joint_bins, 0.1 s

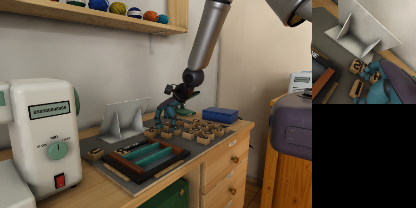R joints 8 45 0 113 -17 -16 10, 553 -34 813, 0 0 -100, 100 0 0, 49, tips 15 15 125, 24 79 126, 7 79 126, -10 40 66, -21 40 60. Torso joints 684. Base. Camera 63 521 1062, 69 -70 -20, -72 -70 -1

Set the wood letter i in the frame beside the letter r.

128 128 128 128 128 128 128 130 128 128 128 128 128 128 128 128 128 128 128 128 128 128 128 128 128 128 128
